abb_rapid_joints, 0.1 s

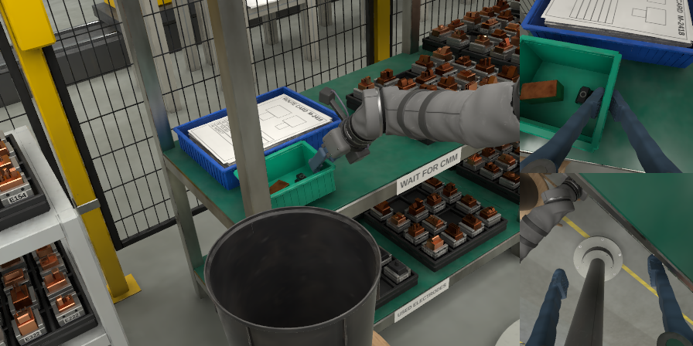R joints 107 19 -99 111 134 -97 97, 416 0 1025, 0 0 -100, 38 -93 0, 124. L joints 28 17 -51 61 25 -33 26, 654 106 599, 65 -25 -72, -44 -90 -8, 4. Camera 215 961 1207, 48 -69 -54, -86 -50 -13
T_ROB_R: MoveAbsJ [107.4,18.7,-99.3,110.5,134.0,-97.3,96.9], vmax, fine, tool0;
T_ROB_R: g_MoveTo 124.0;
T_ROB_L: MoveAbsJ [28.2,16.5,-51.4,61.1,24.8,-33.2,25.8], vmax, fine, tool0;
T_ROB_L: g_MoveTo 4.3;

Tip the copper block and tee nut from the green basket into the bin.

T_ROB_R: MoveAbsJ [107.5,18.7,-99.3,110.6,134.0,-97.3,97.0], vmax, fine, tool0;
T_ROB_L: MoveAbsJ [23.0,13.3,-43.1,68.4,9.0,-43.1,35.4], vmax, fine, tool0;
T_ROB_L: g_MoveTo 0.0;
